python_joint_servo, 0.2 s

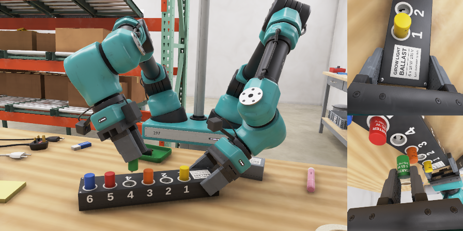R joints -16 66 42 10 69 -76, 817 2 113, 2 50 -87, -100 2 -1, 19. L joints 1 49 84 52 34 72, 727 134 30, 37 -69 -62, -88 -48 0, 70. Camera 1307 206 322, -94 -24 -24, -25 97 3
right.servo_j([-0.274, 1.150, 0.728, 0.170, 1.207, -1.335])
right.gripper.move(0.019)
left.servo_j([0.018, 0.860, 1.473, 0.908, 0.594, 1.257])
left.gripper.move(0.070)

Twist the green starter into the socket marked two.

right.servo_j([-0.324, 1.112, 0.814, 0.169, 1.150, -1.281])
right.gripper.move(0.009)
left.servo_j([0.019, 0.860, 1.473, 0.908, 0.594, 1.269])
left.gripper.move(0.055)
